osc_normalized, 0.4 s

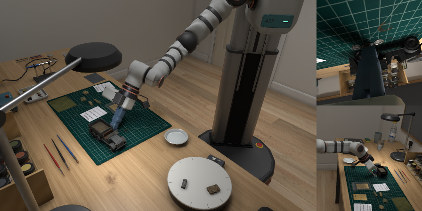R 475 -588 775, 50 -38 -78, 60 80 0, 0. Camera 1108 -378 1296, -83 -7 -55, -9 100 1

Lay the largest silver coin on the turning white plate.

[-0.007, 0.005, -0.035, 0.000, 0.000, 0.000, 1.00]
